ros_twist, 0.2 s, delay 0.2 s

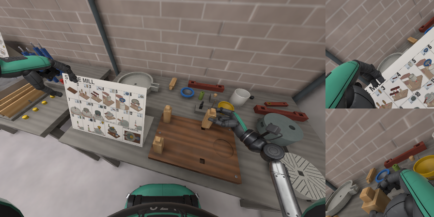R 435 -226 147, 41 87 -26, 91 -42 0, 30, tips 15 27 124, 23 71 125, 6 71 125, -10 43 56, -22 42 51. L 445 336 311, 23 -11 -97, -88 41 -26, 50, tips 15 -14 124, 24 -79 126, 6 -79 126, -10 -40 66, -21 -39 59. Base. Head 0 42. Camera 146 0 550, 64 0 -77, 0 -100 0

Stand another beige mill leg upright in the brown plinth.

right_twist: {linear: {x: -0.002, y: 0.001, z: -0.025}, angular: {x: 0.00, y: -0.09, z: 0.09}}
right_gripper: {position: 0.015}
right_thumb: {thumb_x: 0.000, thumb_y: 0.000, thumb_z: 0.000}
right_index: {index_x: 0.000, index_y: 0.000, index_z: 0.000}
right_middle: {middle_x: 0.000, middle_y: 0.000, middle_z: 0.000}
right_ring: {ring_x: 0.000, ring_y: 0.000, ring_z: 0.000}
right_little: {little_x: 0.000, little_y: 0.000, little_z: 0.000}
left_twist: {linear: {x: 0.000, y: 0.000, z: 0.000}, angular: {x: 0.00, y: 0.00, z: 0.00}}
left_gripper: {position: 0.050}
left_thumb: {thumb_x: 0.000, thumb_y: 0.000, thumb_z: 0.000}
left_index: {index_x: 0.000, index_y: 0.000, index_z: 0.000}
left_middle: {middle_x: 0.000, middle_y: 0.000, middle_z: 0.000}
left_ring: {ring_x: 0.000, ring_y: 0.000, ring_z: 0.000}
left_little: {little_x: 0.000, little_y: 0.000, little_z: 0.000}
cmd_vel: {linear: {x: 0.000, y: 0.000}, angular: {z: 0.00}}
head: {pan: 0.00, tilt: 0.00}
